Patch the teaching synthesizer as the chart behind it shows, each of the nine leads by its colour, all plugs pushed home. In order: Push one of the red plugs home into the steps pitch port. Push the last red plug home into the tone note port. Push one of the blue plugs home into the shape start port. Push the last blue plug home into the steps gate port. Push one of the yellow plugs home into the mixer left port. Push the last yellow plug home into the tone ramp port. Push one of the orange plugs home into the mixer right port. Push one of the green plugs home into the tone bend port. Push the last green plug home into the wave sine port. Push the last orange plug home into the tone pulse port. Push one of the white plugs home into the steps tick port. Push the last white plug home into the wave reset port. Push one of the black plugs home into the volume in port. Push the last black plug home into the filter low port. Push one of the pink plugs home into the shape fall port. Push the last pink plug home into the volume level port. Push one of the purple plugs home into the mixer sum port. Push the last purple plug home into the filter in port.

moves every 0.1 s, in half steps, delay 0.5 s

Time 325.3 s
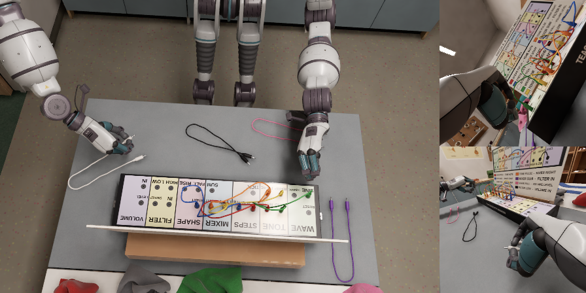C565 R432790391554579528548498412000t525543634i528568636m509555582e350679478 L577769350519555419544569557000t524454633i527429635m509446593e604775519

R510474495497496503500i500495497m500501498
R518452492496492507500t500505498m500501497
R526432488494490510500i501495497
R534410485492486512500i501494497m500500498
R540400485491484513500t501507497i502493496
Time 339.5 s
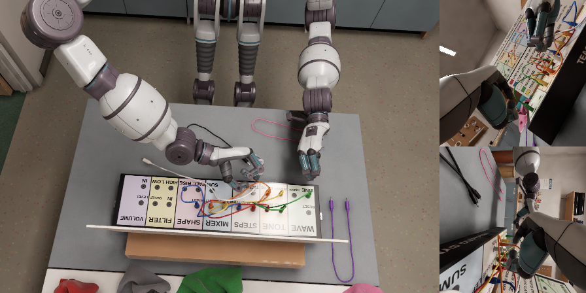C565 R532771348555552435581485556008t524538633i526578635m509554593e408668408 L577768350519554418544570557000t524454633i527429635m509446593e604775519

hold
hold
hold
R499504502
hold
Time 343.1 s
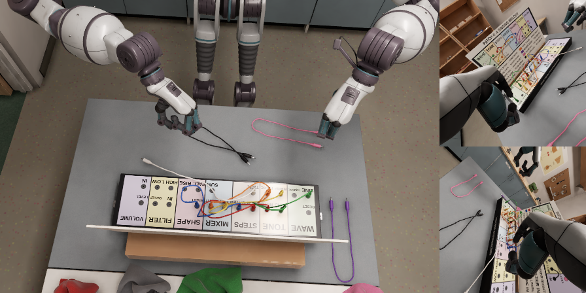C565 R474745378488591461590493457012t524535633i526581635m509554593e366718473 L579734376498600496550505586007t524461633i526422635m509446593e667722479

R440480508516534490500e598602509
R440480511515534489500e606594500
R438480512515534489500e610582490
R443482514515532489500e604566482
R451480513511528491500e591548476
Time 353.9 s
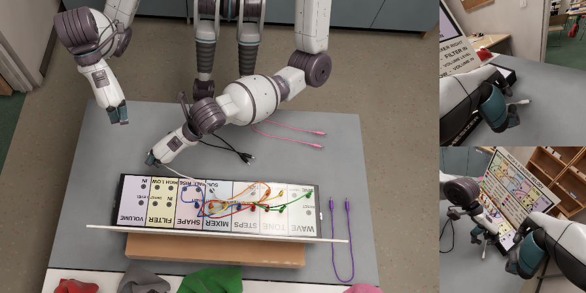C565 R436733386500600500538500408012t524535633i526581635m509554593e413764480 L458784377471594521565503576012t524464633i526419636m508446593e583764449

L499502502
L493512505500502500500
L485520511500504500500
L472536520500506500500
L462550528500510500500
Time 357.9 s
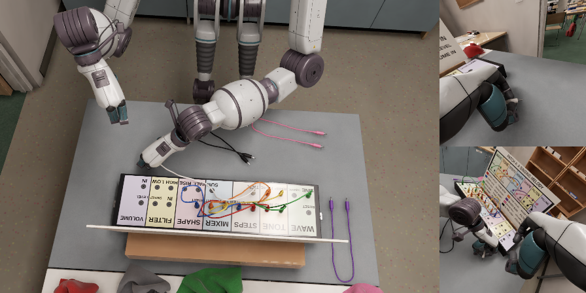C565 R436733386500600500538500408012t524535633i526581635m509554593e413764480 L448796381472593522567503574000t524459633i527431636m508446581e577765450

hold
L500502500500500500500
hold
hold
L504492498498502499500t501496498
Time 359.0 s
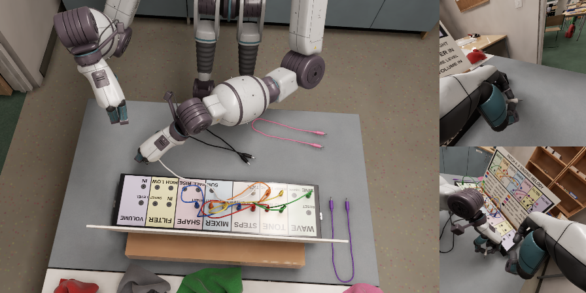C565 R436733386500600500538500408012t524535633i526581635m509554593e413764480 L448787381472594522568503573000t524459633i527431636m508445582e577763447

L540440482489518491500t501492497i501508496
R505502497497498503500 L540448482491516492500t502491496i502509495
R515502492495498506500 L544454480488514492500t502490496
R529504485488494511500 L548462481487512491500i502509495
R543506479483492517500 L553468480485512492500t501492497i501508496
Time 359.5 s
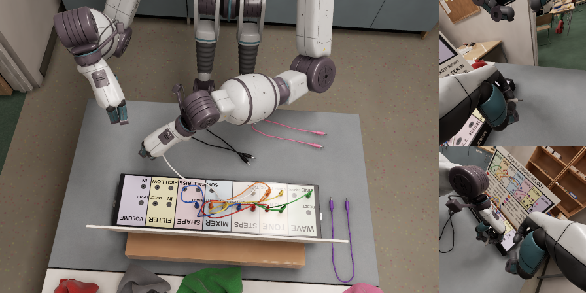C565 R436733386500600500538500408012t524535633i526581635m509554593e413764480 L458770376482597516578505562000t524458633i527431636m508445579e585754435

R552510474480490520500 L557474478484512491500t501495498i500505497m500499499
R558510471479488518500 L559480475482510490500t501496498i500504498
R562514466476488516500 L562488475481508491500
R567516463475488513500 L569494473480508490500i501505498
R570514460475486510500 L582496468475508489500
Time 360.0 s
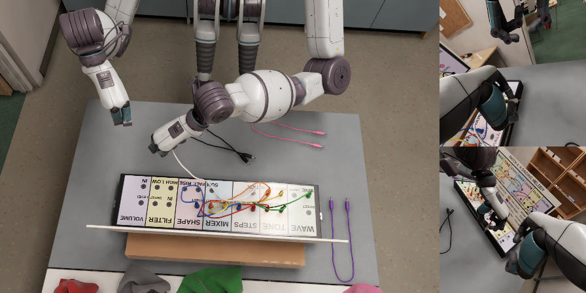C565 R440734383494600494541497409012t524535633i526581635m509554593e413764480 L470758371491599506586505550000t524457633i528432636m508445579e594746428

R571514459475484507500 L594498463472508489500
R572516457476484503500e529514509 L601504461470508489500
R575518457479484500500e530512505 L604504461468508488500e593472531
R580518451479484497500e563522504 L602502462467510489500
R589520445477482496500e587528507 L601502461467510489500
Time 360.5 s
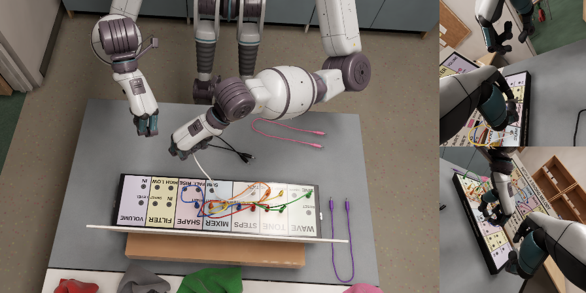C565 R454736375482595475550487414012t524535633i526581635m509554593e417766482 L485754365499599490590505543000t524458633i527431636m508444578e606741427

R593522443477480493500 L602506462468508491500
R593520440475482492500e538510499 L605504459467508492500
R590522440475482492500e514502491 L604504461467508492500
R591522442477482490500e512500486 L602506459467508492500t502495498i501505497
R591522442478482489500e520498483 L602508459466506494500
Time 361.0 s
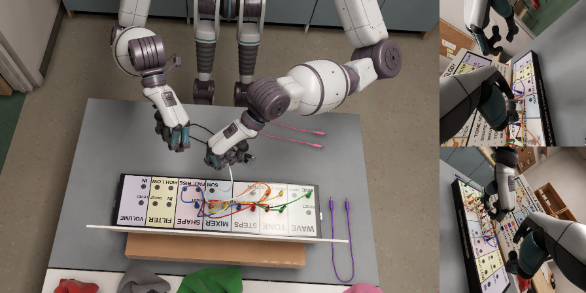C565 R476740360485587453563471428012t524535633i526581635m509554593e433772482 L514754352507591459594507533000t524458633i527431636m508444578e633733437

R593522440477482487500e524498479 L602508459466506494500
R591522439478482486500e519494472 L601512464467504495500
R591522439481482486500e515490462 L595516464469502496500t501495498
R588520439482482484500e505482451 L579518468471500496500t501494497
R588522439483482483500e493476441 L563524473477500496500t501495498
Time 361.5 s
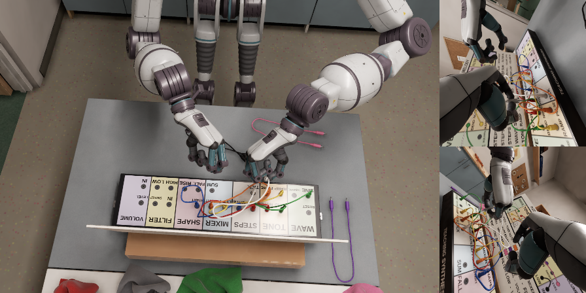C565 R499745346498577437570456444012t524535633i526581635m509554593e439773480 L539754342510576436597508524000t524458633i527431636m508444578e650726449

R588522436485482481500e481464425 L550534480481498497500t501494497i501506497
R587520438487482481500e464448407 L537544485486498498500t501495498i501504498
R574518446490482484500 L524558491i501505498
R558514455493484486500 L512560495496500499500
R538510466496488489500 L504552498t500495499
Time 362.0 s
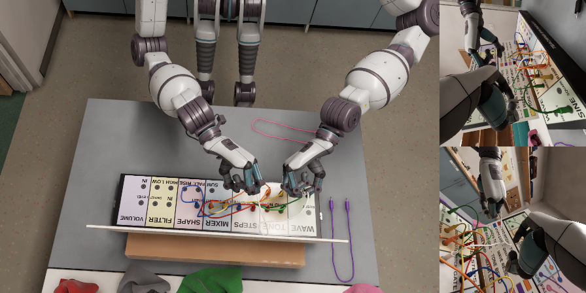C565 R527750328520563425571438467012t524535633i526581635m509554593e445769467 L566757330511553416598510519000t524458633i527431636m508444578e662722464

R520506477499492492500 L499540502
R506502487 L499520502
hold
hold
hold
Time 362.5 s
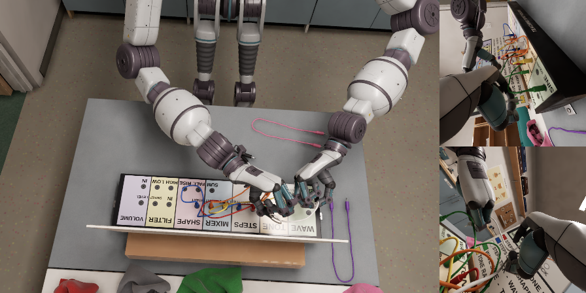C565 R549754315539552424565426483012t524535633i526581635m509554593e435753443 L574770327512545411598511518000t524458633i528431636m508444578e660729469

R500500500
hold
hold
hold
hold
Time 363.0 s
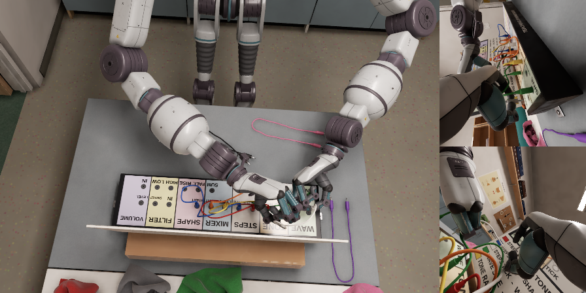C565 R551754313542551425564424484012t524535633i526581635m509554593e431747438 L573773327512545411598511518000t524458633i528431636m508444578e659730470

hold
L500502500497500503500
L500504500496500507500
L500506503495500512500
L502504501492500515500
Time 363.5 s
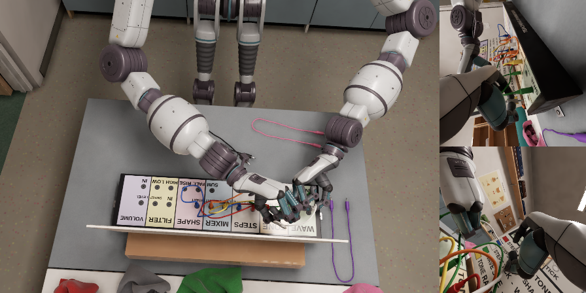C565 R551754313542551425564424484012t524535633i526581635m509554593e430747438 L573773327512545411598511519000t524458633i528431636m508444578e659730470

L500512503492500512500t501494498i501506497
L500512500
L498508499497500503500
Lt501495498
R500502500
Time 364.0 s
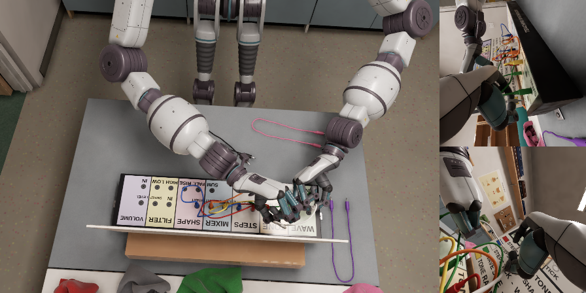C565 R551754313542551425564424484012t524535633i526581635m509554593e430747438 L573774327509543410597517518000t523458633i528431636m508444578e658733472

hold
hold
L499506502
L499512502
L499516502
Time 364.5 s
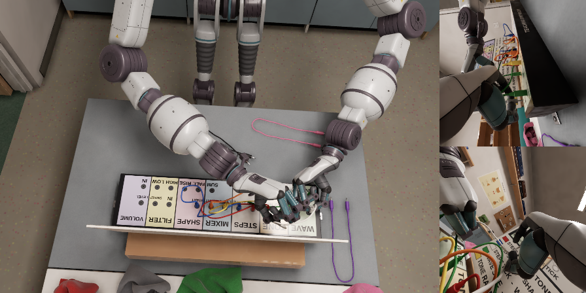C565 R551755313542551425564424484012t524535633i526581635m509554593e430747438 L573776327507541409596522518000t523458633i528431636m508443578e655737475

L500516500
L502514501t501494497i501507496
L502514501t502493497i501508496
R500500500 Lt502492497
L503512500t503491496i502509495
L503510500t503490496i502510495
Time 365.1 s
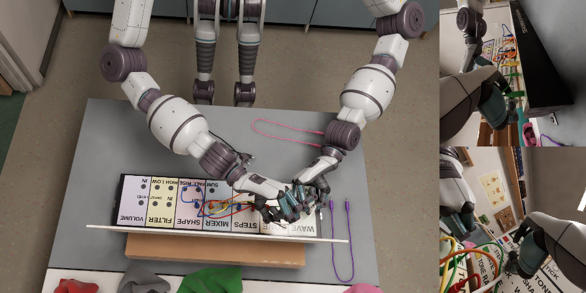C565 R551755313542551425564424484012t524535633i526581635m509554593e430747438 L573778327507541409596522518000t523458633i528431636m508443578e654738475

hold
Lt503490496
L500506497504500498500t503487494i502513493
L498504496510500495500t504486493i503514492
L498502496514500493500
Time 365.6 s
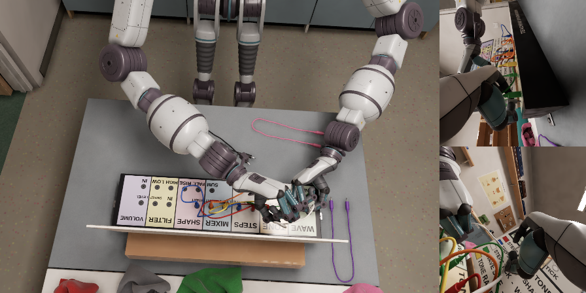C565 R550755313542551425564424484012t524535633i526581635m509554593e430747438 L573779328507541409596523518000t522457633i528432636m508443578e654738475

L498502496515500492500
L498504496512500495500
L500506497
L500508500503500500500
L502510501
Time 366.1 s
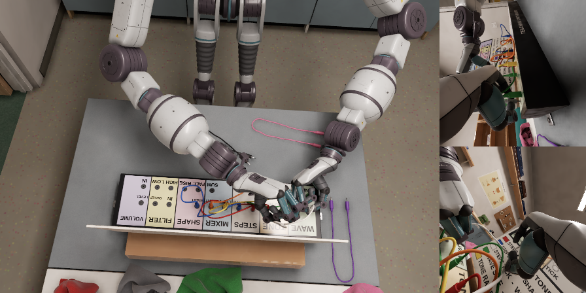C565 R551755313542551425564424484012t524535633i526581635m509554593e430747438 L573779327508545411596519519000t522457633i527432635m508443578e656734471

L500506500
hold
hold
L500504500t504486494m500501501
L500500500t503490496i501508495m500502504
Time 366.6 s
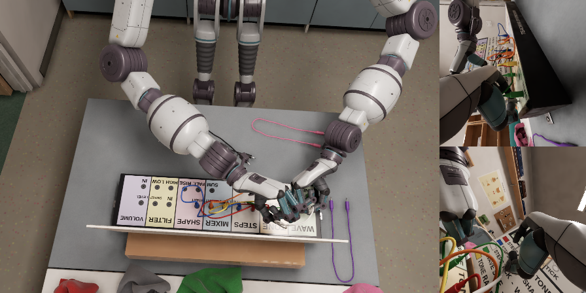C565 R551755313542551425564424484012t524535633i526581635m509554593e430747438 L573780327510551415597515520000t522457633i527432635m508443578e658729467

L502494501t502497499i500498499m500502509
L503488500t502502500i499493500m500499510
L504478498500500500500i499492500m500500511
L504476498t501503500i499494500m500500508
L503486500t500501500i500498500m500500503
L500498500502500501500
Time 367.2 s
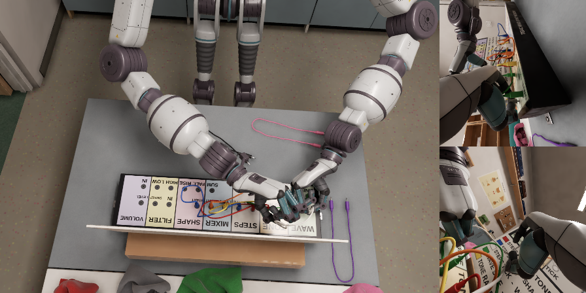C565 R550755313542551425564424484012t524535633i526581635m509554593e430747438 L573780327510551415597515520000t522457633i527432635m508445581e658729467

Li500501500m500500499
hold
Lt500498500i500501500
L500500497t500495500i501505500
L501500496
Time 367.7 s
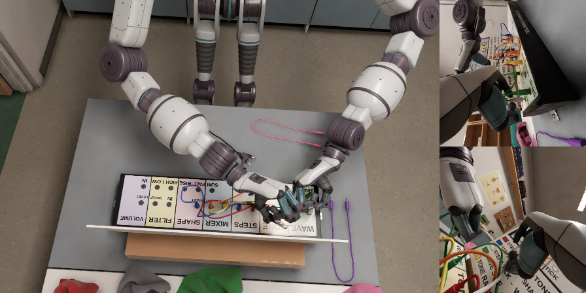C565 R551754313542551425564424484012t524535633i526581635m509554593e430747438 L573776327510551415597515520005t524460633i526423635m508445594e660726467

Lt500496500i500505500
Lt500497500i500505500
Lt500497500i500505500
Lt501498498i501503498
L500502500t502488494i503512493m500500497
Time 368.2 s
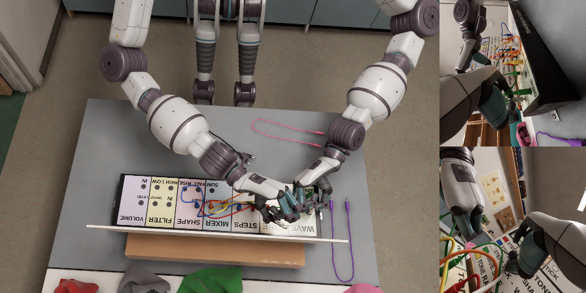C565 R551754313542551425564424484012t524535633i526581635m509554593e430747438 L573776326510552415597515520000t524455633i527428635m508445593e660726466

L501506498t503480489i504519488m500501496
L501510498t503478488i503520488m500500496
L503518500m500500496
L504522501m500500496
L506526502m500500496
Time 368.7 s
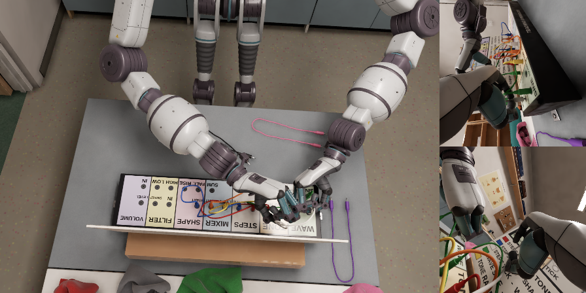C565 R551754313542551425564424484012t524535633i526581635m509554593e430747438 L574776326510552415597515520000t524454633i528431635m509445592e660726466

L507528501m500500496
L507528501
Lm500500496
hold
hold
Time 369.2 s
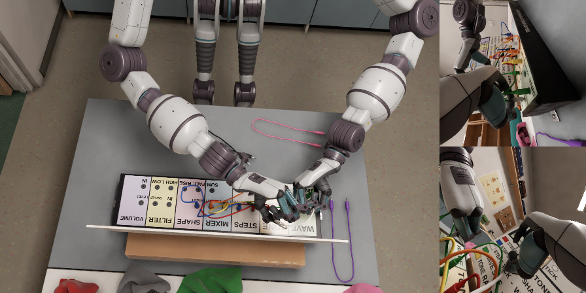C565 R550754313542551425564424484012t524535633i526581635m509554593e430747438 L573777326509551415597516520000t522452633i528432635m509446585e659727466

R496496499502500501500 L503512500t505483490i503518490m500499500
R486490504504498501500 L502502501500500500500t503493495i501507495m500500505
R474482512510496501500e478500513 L502502501t502505500i499495500m500500507
R460472518514494502500 L502500501t502509501i498491501m500500508
R452470524517492505500 L499492507t502509501i499491501
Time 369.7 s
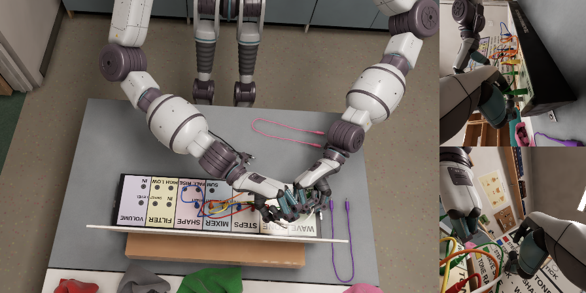C565 R550755313542551425564424484012t524535633i526581635m509554593e430747438 L573778326509552415597516520000t522452633i528432635m509446580e659727466

R448472526520494504500 L498482517i499494501m500499504
R446472528520496504500e460494515 L497470524t500502500i500498500m500500503
R444478531519498506500e454490516 L498462530m500501504
R440480532519500506500e453490520 L495456536t500499500i500501500m500500502
R437480535519502506500e455492524 L493452539501500498500t500499500m500500501
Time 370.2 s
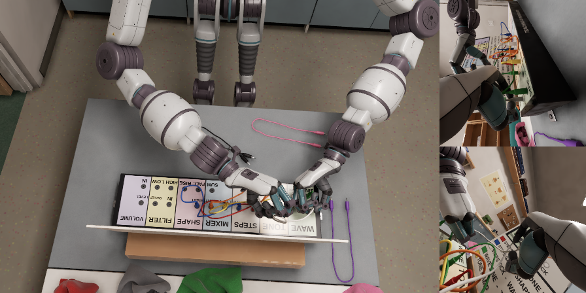C565 R542750317544559432566428480012t524535633i526581635m509554593e425748442 L574777327509552415597516520005t524460633i526424635m509445589e660727467

R432482538517504507500e454494528 L488462550504502498500
R427484540516508509500 L484476563507502501500
R423486545518510510500e479520545 L481490579510504501500
R419486546518512510500e501538554 L477500589513504501500
R414486549518514510500e506540556 L472506590513506501500
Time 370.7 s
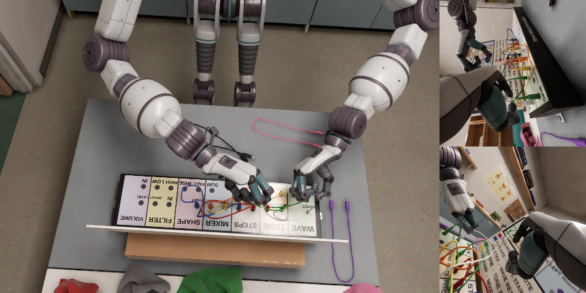C565 R529745325542571443569435470012t524535633i526581635m509554593e416747446 L573768334509552415597516520007t524461633i526422635m509446593e663725471

R408484553519516512500e516540554 L468510581513506501500
R406484553520516510500e514534547 L463512566516506500500
R406488553522516511500e514528542 L460512555518506500500
R405488550522516511500e516524533 L455514545521508500500
R405486550522518509500e516520527 L449512537523510501500
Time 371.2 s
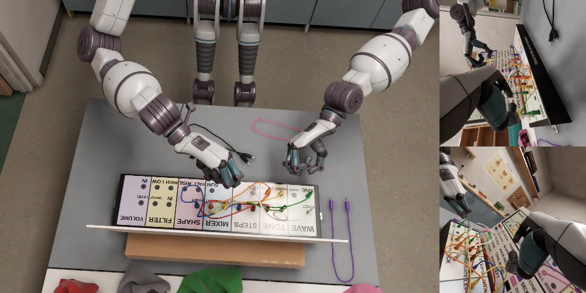C565 R507741337531581451571446455012t524535633i526581635m509554593e408750457 L567764354506559419597515518007t524461633i526422635m509446593e669719480

R404488551523518507500e517520523 L441516531527510500500
R404488551523518507500e504510517 L432516523528510498500
R404484551523518507500e508506509 L421518521533512499500
R404486551524518506500e493500508 L411522523535512499500
R405486550524520506500 L408522523538512496500
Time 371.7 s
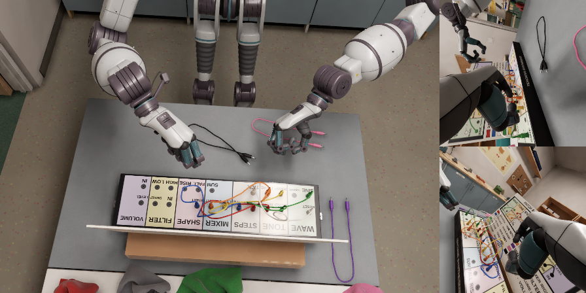C565 R479736353517592464566463435012t524535633i526581635m509554593e412760471 L555768372501572430598512513007t524461633i526422635m509446593e671716479

R403486550524520506500 L407524524540512497500
R403482550522520506500 L407522524538512496500
R405482550519520506500e456478514 L405524529538512496500
R418484545517518505500e478488507 L410522533537512495500
R433486537514514505500e494494498 L416522535535510494500
